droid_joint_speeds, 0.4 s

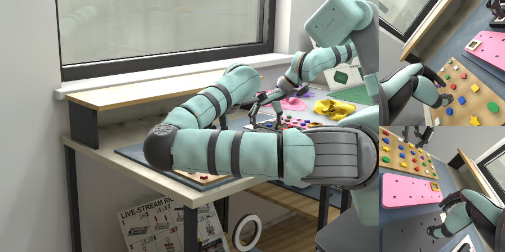R joints 147 84 -115 129 94 -51 64, 535 -155 76, 2 1 -100, 87 50 2, 48, tips 13 9 104, 18 70 105, 3 69 105. L joints 98 53 -48 123 103 -125 119, 544 70 82, 2 0 -100, -99 14 -2, 11, tips 13 -21 104, 14 -54 104, 5 -36 62. Torso joints 65. Base. Camera -217 1031 479, 64 -72 -28, -75 -66 0

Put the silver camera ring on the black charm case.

[-0.14, 0.53, 0.08, 0.05, 0.72, 0.12, -1.59, 0.40, 0.000, 0.000, 0.000, 0.000, 0.000, 0.000, 0.000, 0.000, 0.000, 0.00, 0.00, 0.00, 0.00, 0.00, 0.00, 0.00, 0.81, 0.000, 0.000, 0.000, 0.001, -0.005, -0.001, 0.000, 0.000, 0.000, 0.000, 0.000, 0.000, 0.000]
